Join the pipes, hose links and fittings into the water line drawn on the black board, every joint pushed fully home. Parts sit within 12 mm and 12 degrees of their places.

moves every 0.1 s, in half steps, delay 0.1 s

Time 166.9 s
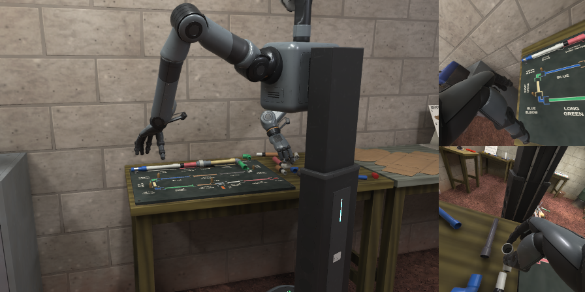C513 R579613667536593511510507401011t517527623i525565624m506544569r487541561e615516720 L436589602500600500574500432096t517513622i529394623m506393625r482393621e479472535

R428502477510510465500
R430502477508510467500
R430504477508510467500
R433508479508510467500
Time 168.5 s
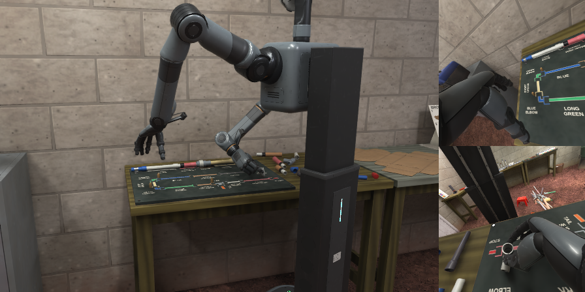C513 R545621657576564510500516401010t517528623i525565625m506544567r487541560e572538695 L436589601500600500574500432096t517513622i529394623m506393625r482393621e479472535

R494502500496500535500
R496504501494500534500
R496506501494500534500
R497506501494500534500
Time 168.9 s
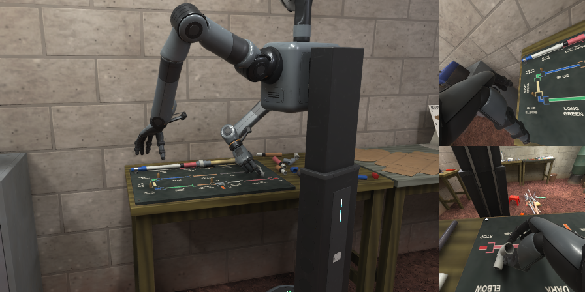C513 R542622656557582508496513401010t517528623i525565625m506544567r487541560e579534704 L436589602500600500574500432096t517513622i529394623m506393625r482393621e479472535

R500506500494500534500
R500506500494500534500
R500506500494500534500
R500506500496500535500
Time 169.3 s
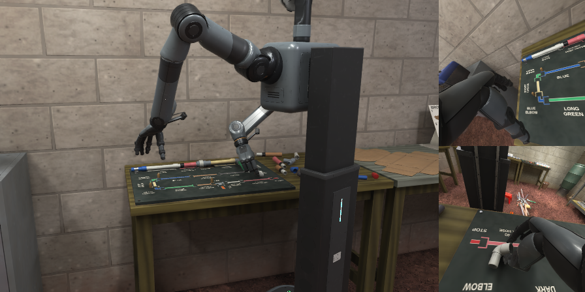C513 R541624656534594505494507400010t517528623i525565625m506544567r487541560e588532710 L436589602500600500574500432096t517513622i529394623m506393625r482393621e479472535

R500506500496502535500
R501504498494502534500
R503502499495500532500
R502502501497500520500t501504499
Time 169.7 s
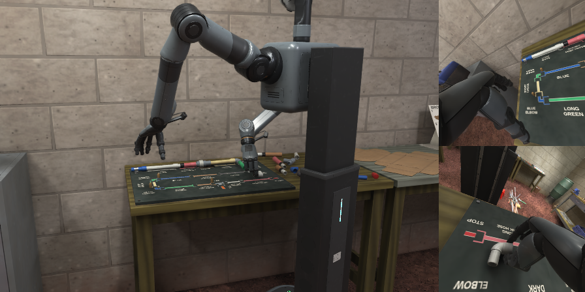C513 R540625656508600501492502400010t517528623i525565625m506544567r487541560e600532713 L436589602500600500574500432096t517513622i529394623m506393625r482393621e479472535

Rt501503499m500500501
Ri500496499r500500501
hold
Rm500500501
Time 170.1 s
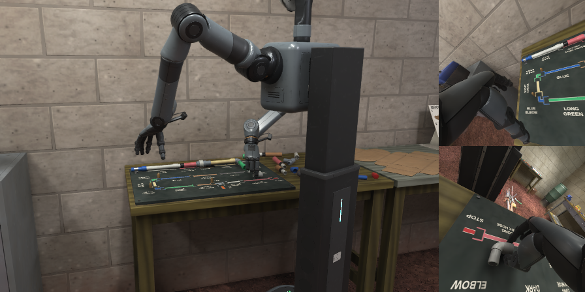C513 R540625656499600500492500400010t517528623i525564625m506544568r487541560e604533714 L436589602500600500574500432096t517513622i529394623m506393625r482393621e479472535

hold
hold
R501500498
hold
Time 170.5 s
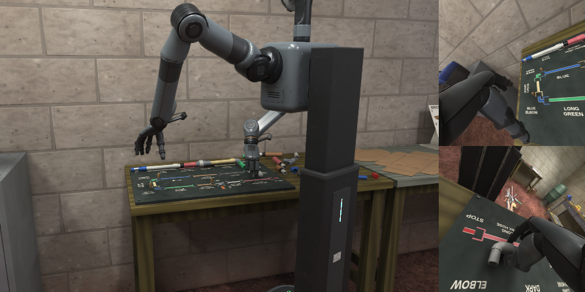C513 R540625656500600500492500400010t517528623i525564625m506544568r487541561e604533714 L436589602500600500574500432096t517513622i529394623m506393625r482393621e479472535

hold
hold
Ri500497500
Rt500501500i500499500
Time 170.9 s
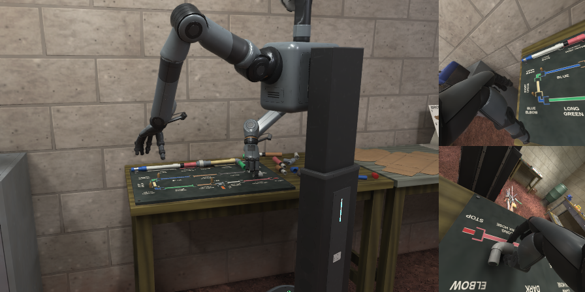C513 R540625656500600500492500400010t517527623i525564625m506544569r487541561e604533714 L436589602500600500574500432096t517513622i529394623m506393625r482393621e479472535

Rt500499500i500501500
Rt500498500
Rt500498500i500502500
Rt500497500i500503500
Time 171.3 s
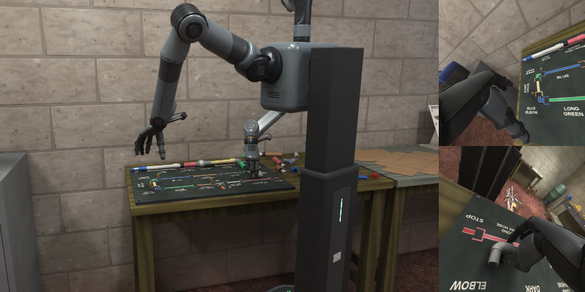C513 R540625656500600500492500400012t517526623i525566625m506544569r487541561e604533714 L436589602500600500574500432096t517513622i529394623m506393625r482393621e479472535

Rt500494500i500506500m500500501r500500501
Rt500489500i501511500m500500503r500499503
Ri501510500m500500505r500499504
Rr500499504
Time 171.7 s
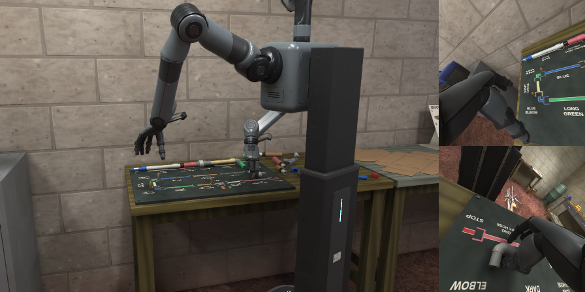C513 R540625656500600500492500400022t517520623i526572625m506544570r487541562e604533714 L436589602500600500574500432096t517513622i529394623m506393625r482393621e479472535

Rm500500503r500500503
hold
hold
hold
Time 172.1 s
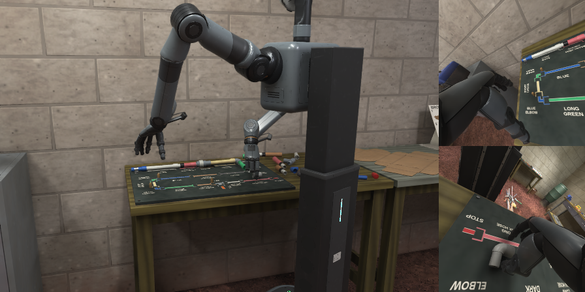C513 R540625656500600500492500400031t517514623i526579625m506544574r487540566e604533714 L436589602500600500574500432096t517513622i529394623m506393625r482393621e479472535

R500496500
R502470501
R502448501
R500462500
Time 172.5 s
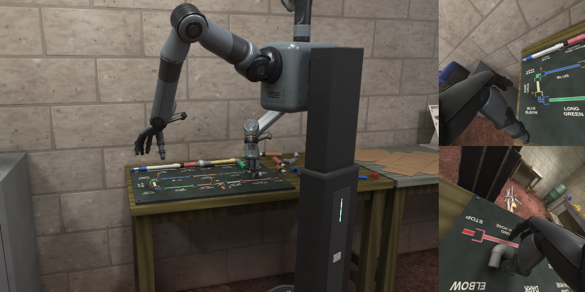C513 R540623656500600500492500400031t517514623i526579625m506544574r487540566e605531715 L436589602500600500574500432096t517513622i529394623m506393625r482393621e479472535

R500486500
hold
hold
hold
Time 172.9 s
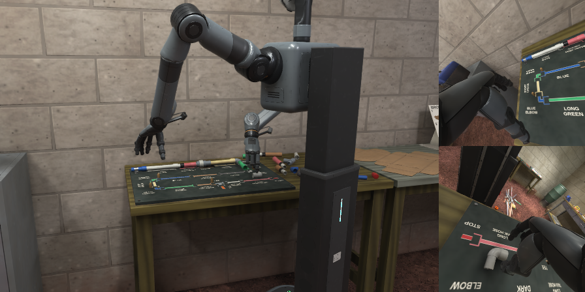C513 R540617656500600500492500400031t517514623i526579625m506544574r487540566e605528716 L436589602500600500574500432096t517513622i529394623m506393625r482393621e479472535

hold
Rt500499500i500502500m500500501
Rt500493501i501508501m500501512
Rt500484501i502518501m500510532
Rt500480499i502520499m500538545
Rt500481498i502517497m500559535
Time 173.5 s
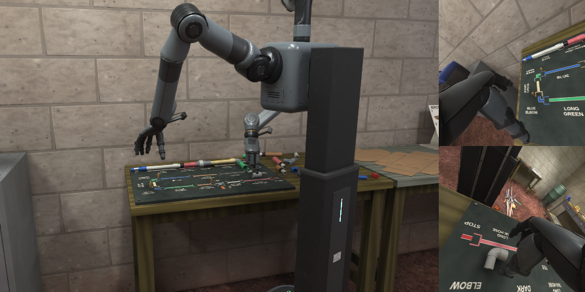C513 R540618656500600500492500400051t516503624i528593626m506548599r487540566e605528716 L436589602500600500574500432096t517513622i529394623m506393625r482393621e479472535

R500500500m500544517
Ri501505499m500525501
Rm500511499
hold
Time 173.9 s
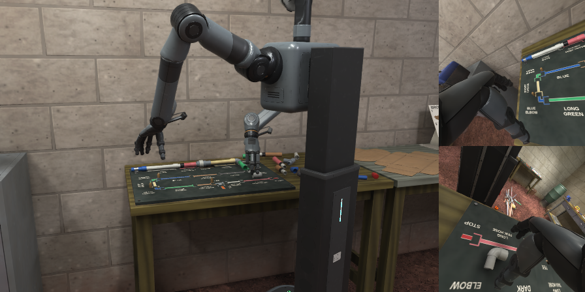C513 R540618656500600500492500400096t516488622i529606623m506601625r487540566e605528716 L436589602500600500574500432096t517513622i529394623m506393625r482393621e479472535

R500494500500496500500t500511502i499490502m500494500
R498482499500490500500t500516502i499489502m500488500
R496478501500484500500t500516501i499489500m500488500
R496486501500480500500t500511500i499490500m500489500
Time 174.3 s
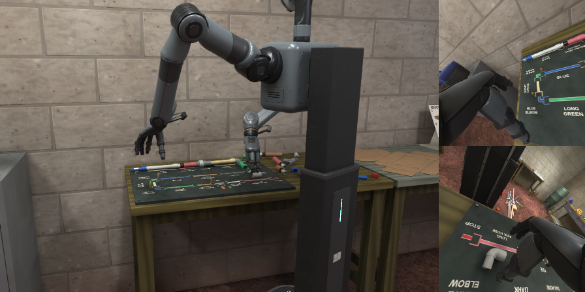C513 R540615656499600500497500400080t516500624i528596625m506596625r487540566e605527716 L436589602500600500574500432096t517513622i529394623m506393625r482393621e479472535

R496494499498480499500t500504500i499490500m500488500
R498496499499484497500t500505500i500496500m500495500
R498498499500488500500i500497500m500496500
R499500502502492501500i500497500m500498500
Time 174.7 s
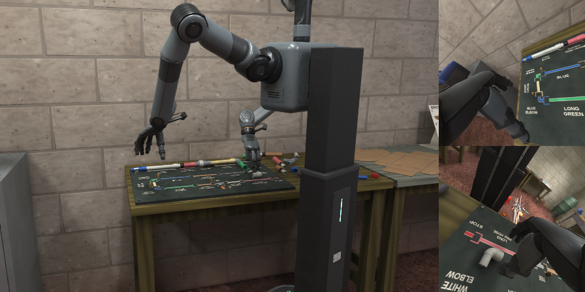C513 R539614656500600500511500401061t517508624i527586625m506585625r487540566e601527716 L436589602500600500574500432096t517513622i529394623m506393625r482393621e479472535

Rt500504500i500498500m500496500
Rt500500499i500500499m500499500
Rt500502500i500499500m500498500
Rt500499500m500501500
hold
Ri500499500m500501500
hold
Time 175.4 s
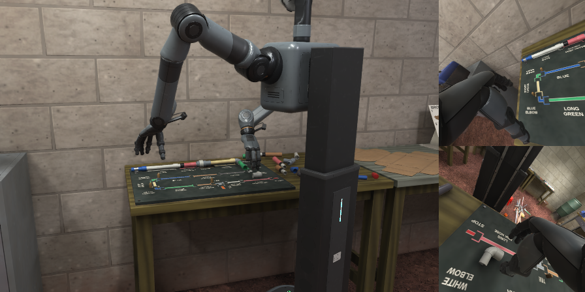C513 R539614656500600500513500401056t517511624i527583625m506583625r487540566e599527716 L436589602500600500574500432096t517513622i529394623m506393625r482393621e479472535

R504506499t500505500i500496500m500495500
R510520501i500496500
R514532503499498502500i500495500m500495500
R512538502t500504500i500495500m500495500
R508538503t500504500i499494500m500495500
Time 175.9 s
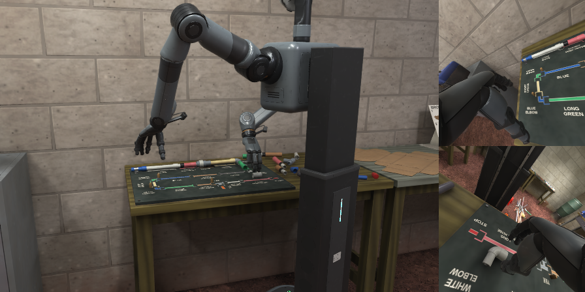C513 R541618656500600500514500401047t517515624i526579625m506578625r487540566e601529715 L436589602500600500574500432096t517513622i529394623m506393625r482393621e479472535

R502530501t500504500i499494500m500495500
R500522500t500504500i499494500m500494500
R500514500t500504500i499494500m500494500
Rt500504500i499494500m500494500
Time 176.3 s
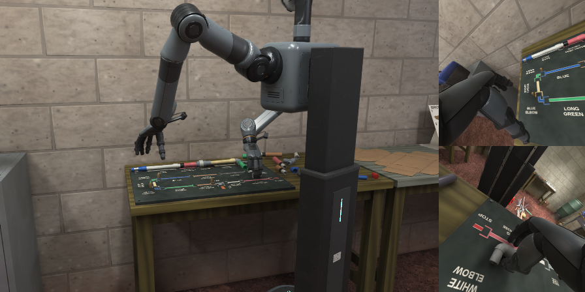C513 R541625656499600500514500401036t517520624i526572625m506572625r487540566e601532713 L436589602500600500574500432096t517513622i529394623m506393625r482393621e479472535

Rt500504500i499493500m500494500
Rt500505500i499493500m500494500
R500500500t500505500i499493500m500494500
Rt500500499i500498500m500497500
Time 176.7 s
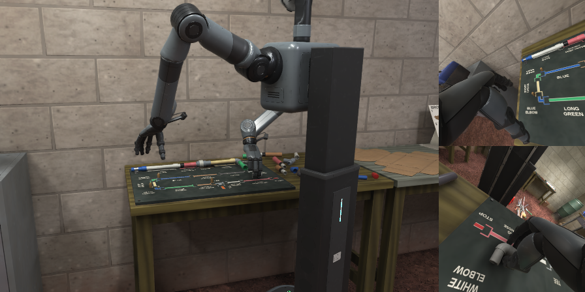C513 R541625656499600500514500401023t517524624i525564625m506564625r487540566e600533713 L436589602500600500574500432096t517513622i529394623m506393625r482393621e479472535

Rt501512497i499493497m500495497r500500499
Rt502524493i499488495m500490495r500500497
Rt504534488i499484494m500486493
Rr500500497
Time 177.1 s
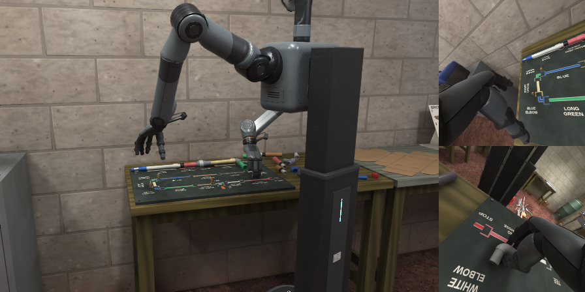C513 R541625656499600500514500401020t516525623i525561625m506562624r487540565e600533713 L436589602500600500574500432096t517513622i529394623m506393625r482393621e479472535

Rt504533488i499483494m500486494r500500497
Rt504532488m500485493r500500497
Rr500500497
hold
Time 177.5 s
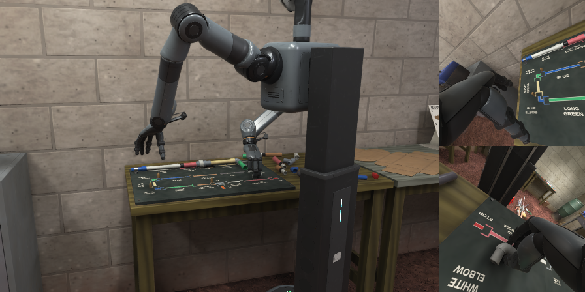C513 R541625656499600500514500401018t516527623i525561625m506562624r487540561e600533713 L436589602500600500574500432096t517513622i529394623m506393625r482393621e479472535

R499488502r500501497
R494464504
R479446518500496500500
R455446537501492498500r500501499
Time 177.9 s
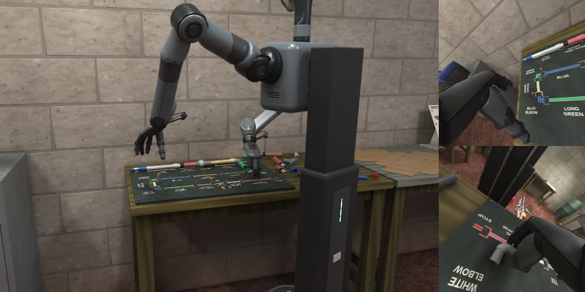C513 R541622657499600500514500401018t516527623i525561625m506562624r487541558e601531714 L436589602500600500574500432096t517513622i529394623m506393625r482393621e479472535

R436460549499488497500
R428486555498486499500
R437510548500488500500
R462526529
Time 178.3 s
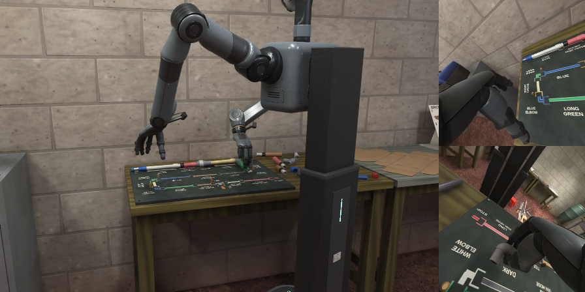C513 R528614667500600499523499403018t516527623i525561625m506562624r487542557e592528713 L436589602500600500574500432096t517513622i529394623m506393625r482393621e479472535

R485530512500498500500
R497520503
R497508501
R497504501502500501500
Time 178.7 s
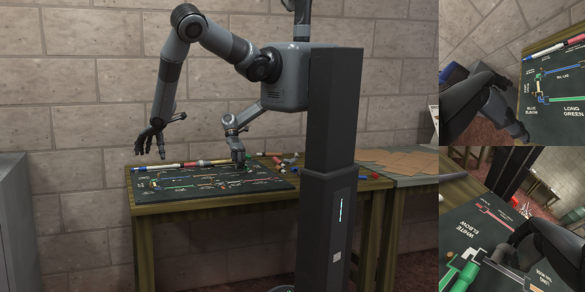C513 R523619670500600499526499403018t516527623i525561625m506562624r487542557e587531710 L436589602500600500574500432096t517513622i529394623m506393625r482393621e479472535

hold
hold
hold
hold
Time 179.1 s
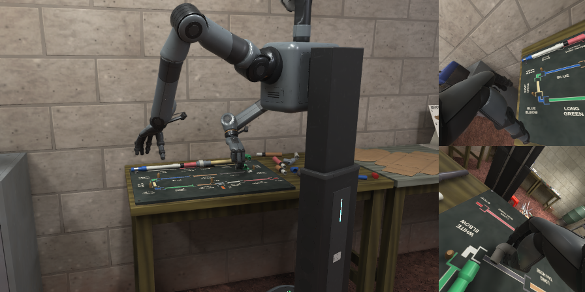C513 R523619671500600500526500403018t516527623i525561625m506562624r487542557e586531709 L436589602500600500574500432096t517513622i529394623m506393625r482393621e479472535

hold
R524514511508494503500
R544526520515488505500
R537526515511490504500
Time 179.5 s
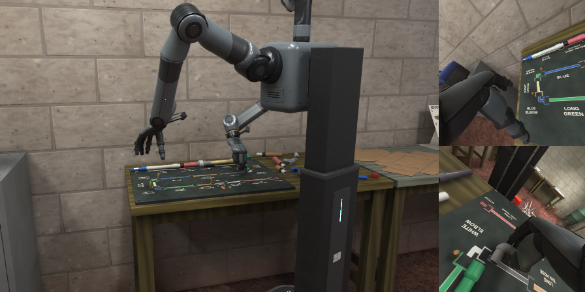C513 R526621672499600504529504404018t516527623i525561625m506562624r487542557e588531710 L436589602500600500574500432096t517513622i529394623m506393625r482393621e479472535

R518520509
R507516505500500500500
R500510500
hold
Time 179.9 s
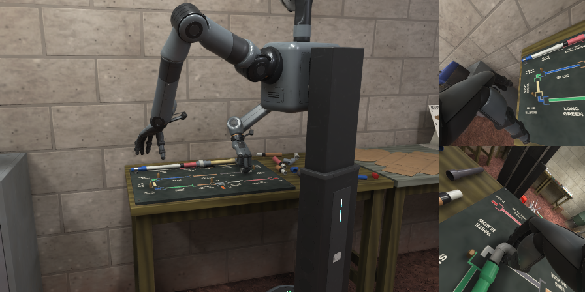C513 R530625674497600507531508405018t516527623i525561625m506562624r487542557e590531711 L436589602500600500574500432096t517513622i529394623m506393625r482393621e479472535

R501502498
hold
hold
R501500498508500503500
R500498500513500505500
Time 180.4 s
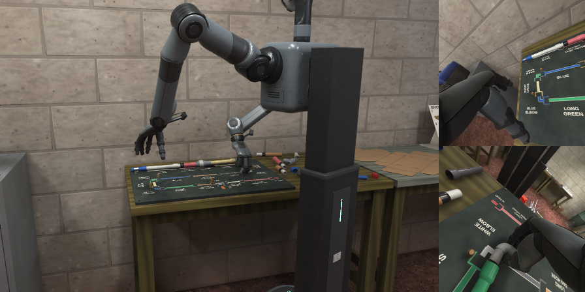C513 R530626674497600508531508405018t516527623i525561625m506562624r487542557e590531711 L436589602500600500574500432096t517513622i529394623m506393625r482393621e479472535

R498498506511500504500
R497498509
R497500516
R495500520
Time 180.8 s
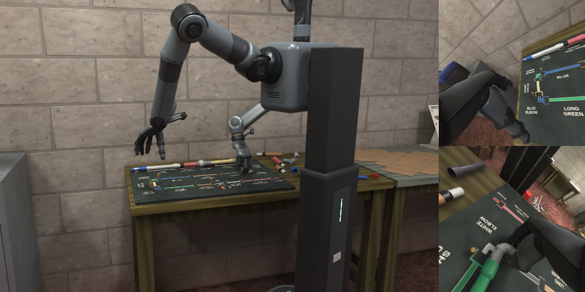C513 R529625676495599514531515406018t516527623i525561625m506562624r487542557e590529712 L436589602500600500574500432096t517513622i529394623m506393625r482393621e479472535

R497500514
hold
R500498500
hold
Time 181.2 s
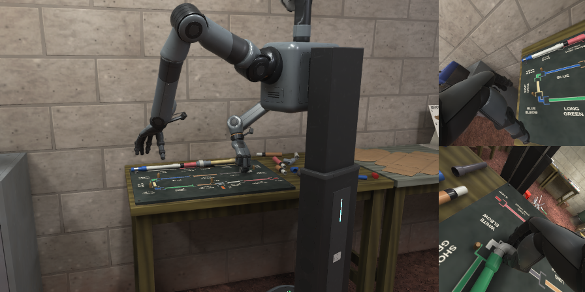C513 R528625678495599514531515406018t516527623i525561625m506562624r487542557e590529712 L436589602500600500574500432096t517513622i529394623m506393625r482393621e479472535

hold
hold
R497502508501500496500
R497504514502498494500
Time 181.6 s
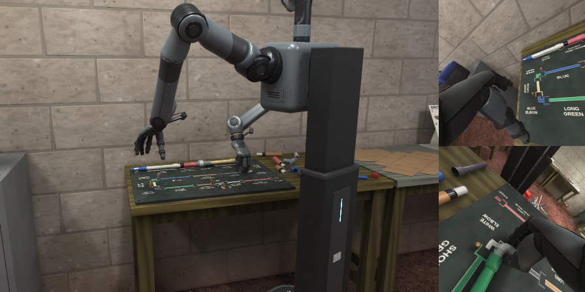C513 R528625678495599514531515406018t516527623i525561625m506562624r487542557e590529712 L436589602500600500574500432096t517513622i529394623m506393625r482393621e479472535

R498504518501486496500
R501504522499476497500
R499504532500476500500
R497506539502482501500t504530488i498480492r500501499
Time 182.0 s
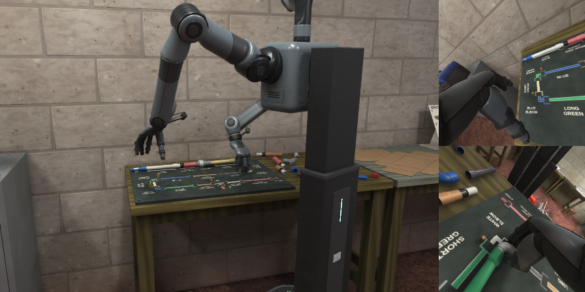C513 R528626681496599513542514410018t518528623i525563625m506562624r487542557e587529710 L436589601500600500574500432096t517513622i529394623m506393625r482393621e479472535

R499506534
Rt501528489i498478492
hold
hold
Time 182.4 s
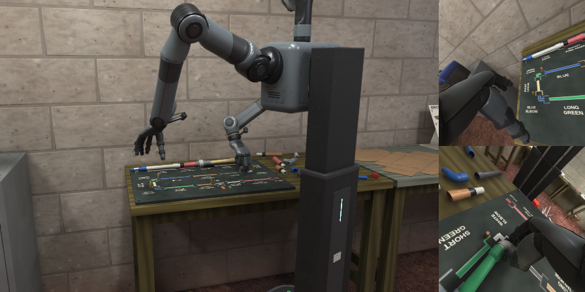C513 R528625683495599513547513413018t519532622i525566626m506565625r486543556e586529710 L436589601500600500574500432096t517513622i529394623m506393625r482393621e479472535

R499508527
R498508531
hold
R500508530
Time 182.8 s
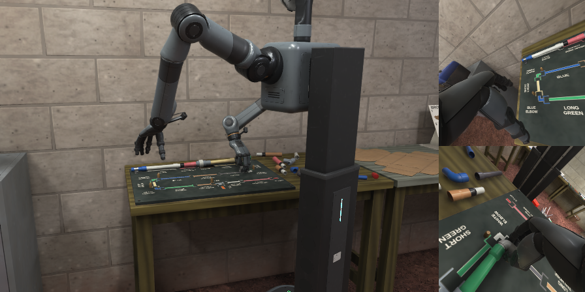C513 R527625683495599512547513413017t519533622i525568626m506566626r486543556e585529710 L436589601500600500574500432096t517513622i529394623m506393625r482393621e479472535

hold
hold
R502506513504508501500
R503504497503518503500
R503500484502524505500
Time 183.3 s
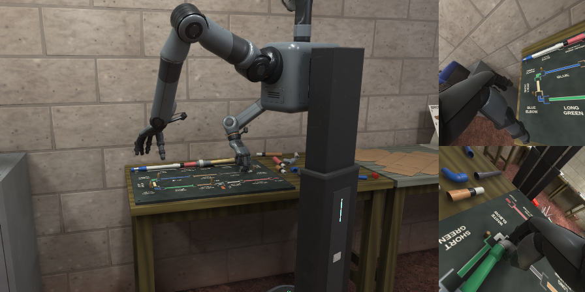C513 R528625683495599513545513412018t518533622i525567626m506566626r486543556e586529710 L436589601500600500574500432096t517513622i529394623m506393625r482393621e479472535

R505498474501522504500i498479493
R504498478499514502500 L501500498
R500498487t505530488i499483494m500484493 L500500494
R501498492500500500500
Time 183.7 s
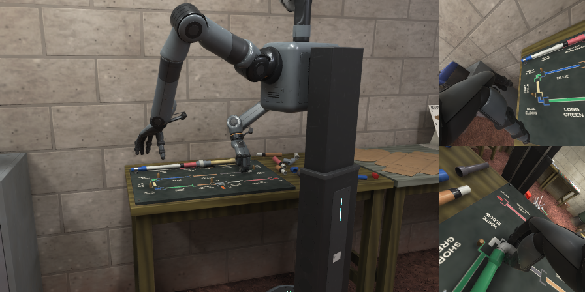C513 R528625680495599514531515406018t516528623i525562625m506563625r486543556e590529712 L436589602500600500574500432096t517513622i529394623m506393625r482393621e479472535

hold
hold
R503498491
R502498488
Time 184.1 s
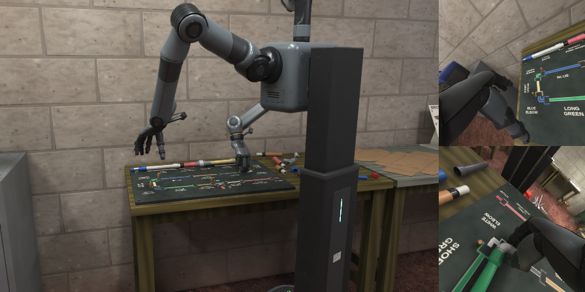C513 R528625680495599515531515406018t516528623i525562625m506563625r486543556e590529712 L436589601500600500574500432096t517513622i529394623m506393625r482393621e479472535

R504498489t506531488i499485495m500486494e497496501
Re497494501 L502500501
hold
Rt506532487
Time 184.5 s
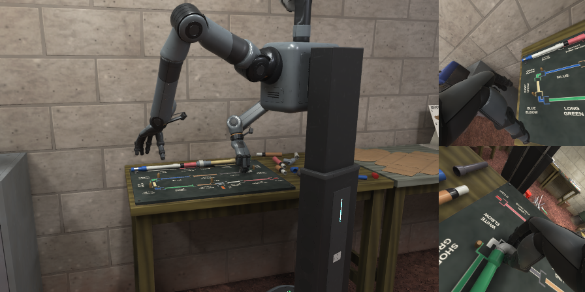C513 R528625679495599515531516406018t517527623i525562625m506562625r486543556e589528712 L436589602500600500574500432096t517513622i529394623m506393625r482393621e479472535

L501498498
hold
R503498492t505525492i499489496m500490496
R500498506t502509498i500496499m500497499
R496498518t500499500i500501500m500501500
R498500512i500501500m500501500
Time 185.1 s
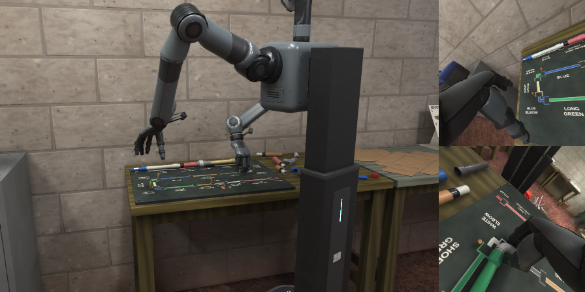C513 R528625680495599514531515406020t517527623i525563626m506564625r486543556e589528712 L436589602500600500574500432096t517513622i529394623m506393625r482393621e479472535

R500500500t500497500i500500499m500500499
R501502496t500497500i500501499m500501499
R501502496t500495500i501506499m500505499r500499502
R501500496t500491500i501513499m500510500r500498506
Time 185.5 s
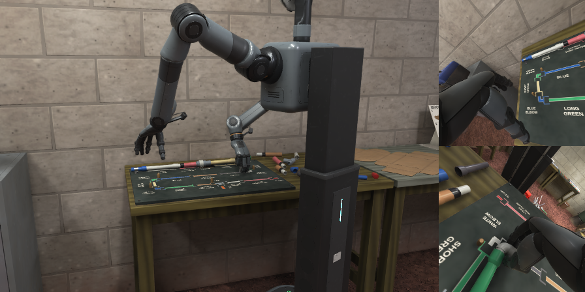C513 R528625680495599514531515406025t517524623i525565625m506566625r486543556e589528712 L436589602500600500574500432096t517513622i529394623m506393625r482393621e479472535

Rt500488500i502519499m500514500r500497506
Rt500492500i502518499m500510500r500498506
Rt500497500i501513499m500507500r500499505
R502496501r500500504
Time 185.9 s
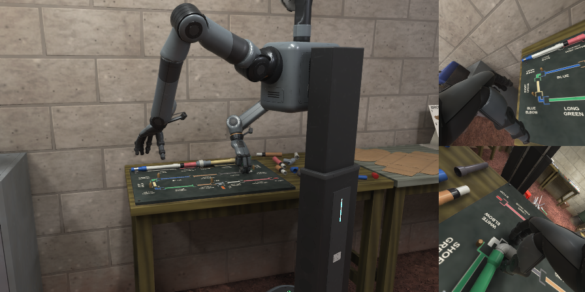C513 R528625680495599514531515406052t517513624i527584624m506579624r487540563e589528712 L436589601500600500574500432096t517513622i529394623m506393625r482393621e479472535

R503486499500502500500i500503500
R506468494500504500500i500496501
R513456488498508499500i499493501m500499500
R528456476496516499500i499493501
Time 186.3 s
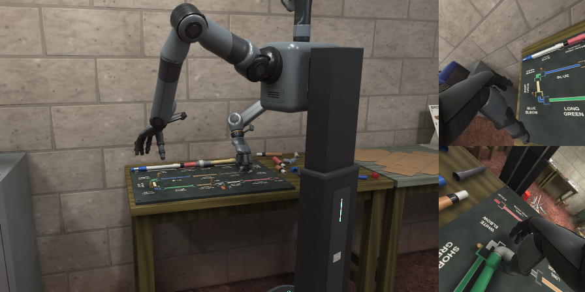C513 R529620679495599514529515405054t517513624i527586624m506581625r487540566e591526713 L436589602500600500574500432096t517513622i529394623m506393625r482393621e479472535

R543464462494526498500
R550478456494530500500
R553492453494532500500
R555498452492534497500
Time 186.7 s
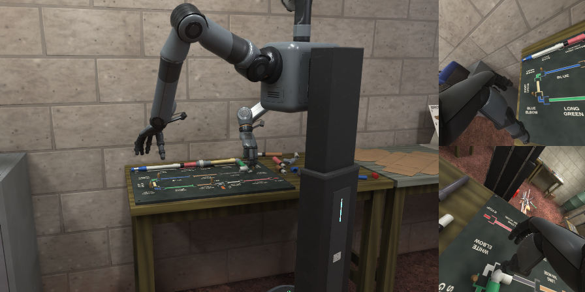C513 R538614671498599511510511401051t517513624i527580625m506580625r487540566e601521718 L436589602500600500574500432096t517513622i529394623m506393625r482393621e479472535

R553500453492532499500
R553500453492532499500
R555500454494532500500
R555500452493532502500
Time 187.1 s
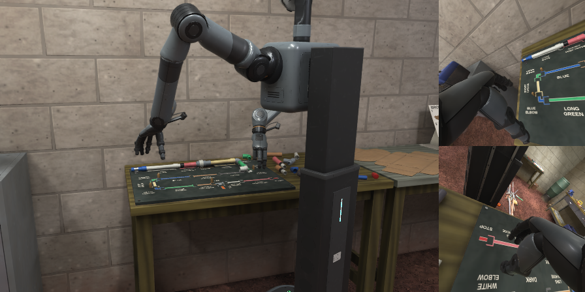C513 R550614660501600505485505401050t517513624i527580625m506580625r487540566e613521719 L436589602500600500574500432096t517513622i529394623m506393625r482393621e479472535

R553500453493532502500
R548506460495528502500
R540510465496522501500
R522506480496512501500
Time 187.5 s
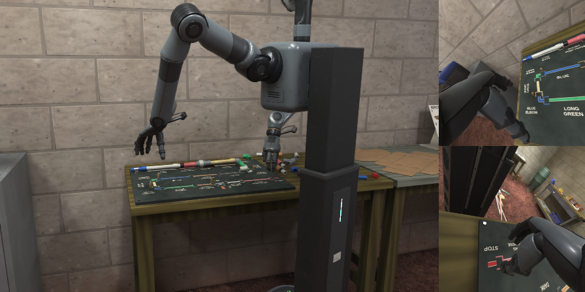C513 R562615650500600501463501407050t517513624i527580625m506580625r487540566e624520719 L436589602500600500574500432096t517513622i529394623m506393625r482393621e479472535

R506502494
R500500500500500500500
hold
hold
